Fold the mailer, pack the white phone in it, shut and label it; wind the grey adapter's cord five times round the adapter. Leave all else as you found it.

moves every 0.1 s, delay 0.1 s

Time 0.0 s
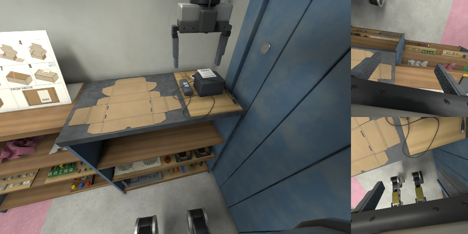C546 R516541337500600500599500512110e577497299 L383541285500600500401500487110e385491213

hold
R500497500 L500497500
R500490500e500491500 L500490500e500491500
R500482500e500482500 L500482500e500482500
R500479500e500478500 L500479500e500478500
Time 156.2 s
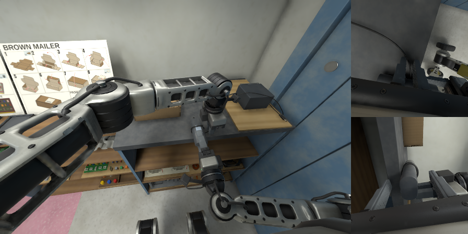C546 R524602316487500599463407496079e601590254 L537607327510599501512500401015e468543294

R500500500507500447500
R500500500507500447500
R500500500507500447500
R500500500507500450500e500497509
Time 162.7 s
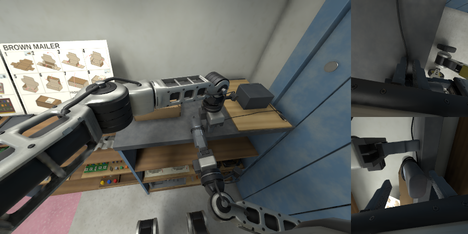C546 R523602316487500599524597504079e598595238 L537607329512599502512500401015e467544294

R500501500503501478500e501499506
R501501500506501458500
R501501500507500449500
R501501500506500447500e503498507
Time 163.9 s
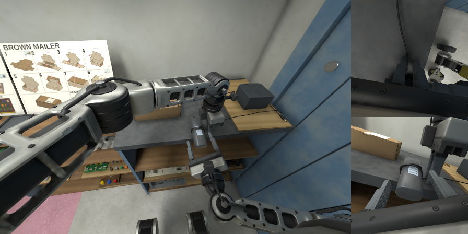C546 R523602316487500599574434510079e600592247 L537606329512599502512500401015e467544294

R500500500507500446500e501498508
R500500500507500446500
R500500501507500447500
R500500500507500447500
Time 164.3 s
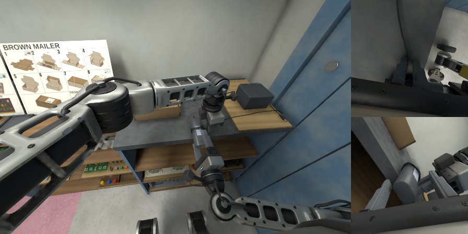C546 R523602316487500599503400501079e601591250 L537606329512599502512500401015e467543294

R500500500507500447500e500497509
R500500500507500447500
R500500500507500447500
R500500500507500447500
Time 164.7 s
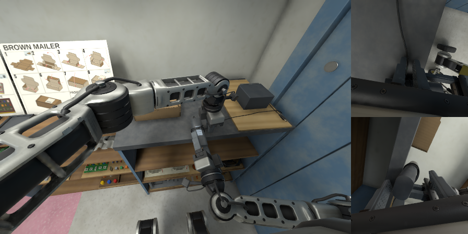C546 R523603316487501599430429491079e601590253 L537607329512599502512500401015e467544294

R500500500508500447500e500498509
R500500500507500450500
R500500500504500469500
hold
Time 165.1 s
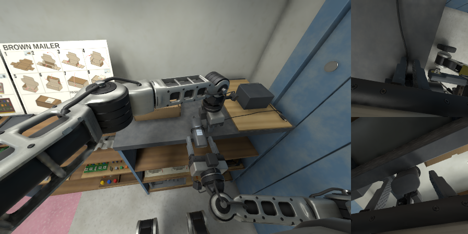C546 R523602316487500599401496487079e601590255 L537606329512599502512500401015e467543294

R500500500500500499500
R500500500500500500500
hold
R500500500
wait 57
R501500500503500479500
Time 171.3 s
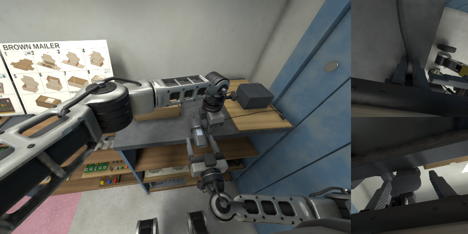C546 R523602316487500599401500487079e601590255 L537606329512599502512500401015e467543294

R501500499506500458500
R501500499506500451500e501496508
R502500499506500450500
R502500499507500450500
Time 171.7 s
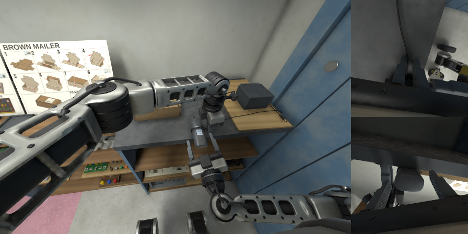C546 R524602316487500599413548489079e602589257 L537606329512599502512500401015e467543294

R501500498507500451500
R501500499506500450500e500497508
R500500500506500454500
R500500500504500471500
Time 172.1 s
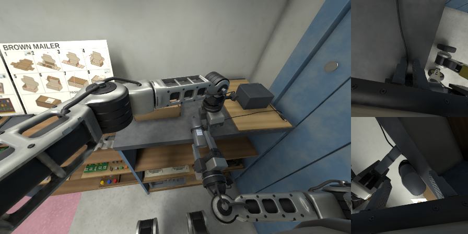C546 R524602315487500599478598497079e602587261 L537606329512599502512500401015e467543294

R500500500501500490460
R500500500500500499460
R500500500500500500460
R500500500500500500462
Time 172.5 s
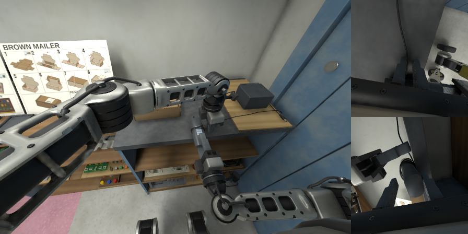C546 R524602315487500599495600499038e602587261 L537606329512599502512500401015e467543294

hold
hold
R500500501
R498494504
R496489507499500504500
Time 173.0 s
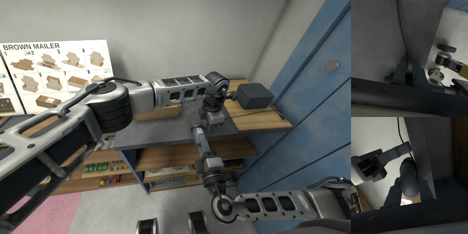C546 R524602315487500599495600499030e602587261 L537606329512599502512500401015e467543294

R496489505497500524500 L499501501
R498492502495500545500e499502496
R499496500494500554500e499503494 L499501502
R499496500494500556500e499503493
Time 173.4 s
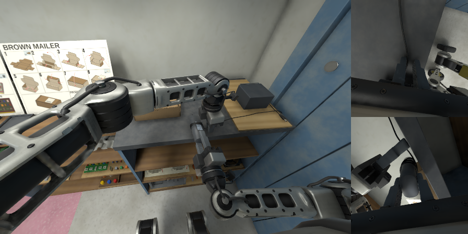C546 R523599317487501599461592494030e602587261 L537606329512599502512500401015e467543294

R499497500494500556500e499504492 L499501502
R499497500494500556500 L500501502
R500498500494500556500 L500501503
R500498500493500556500 L499501503500500499500
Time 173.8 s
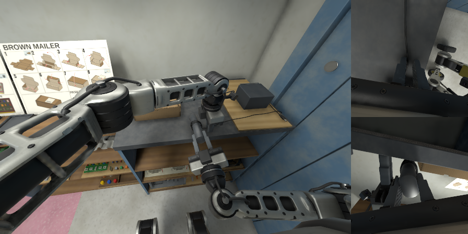C546 R523598317487500599406531488030e601589257 L537606330512599502512500401014e468543294

R500499500493500556500e499502493
R500500500493500556500
R500500500493500556500 L500501502
R500499499493500556500
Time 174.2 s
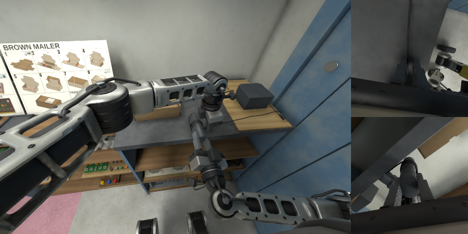C546 R523598317487500599421440490030e601591252 L537607331513599501512500401014e468544294

R500498500494500556500e499503493 L500501502
R500499500494500556500 L500501502
R500500500493500556500 L500501503
R500500500493500557500 L500501502500500499500
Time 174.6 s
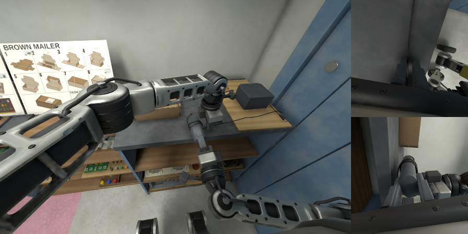C546 R523597317487500599493400499030e600592248 L537606331513599501512500401014e468544294

R500499500493499557500e499502493 L500501501
R500500500493499556500
R500499501493500556500
R500500500493500556500e497502492
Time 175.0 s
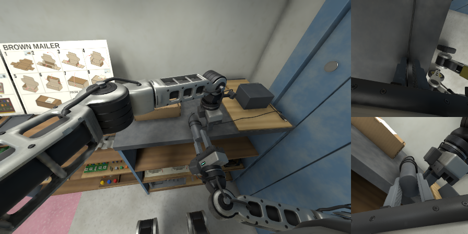C546 R523597317487500599562422508030e600593246 L537606332514599501512500401014e468544294

R500499500493500556500
R500499500493499556500
R500499500494499556500e498502492
R500500500494500556500
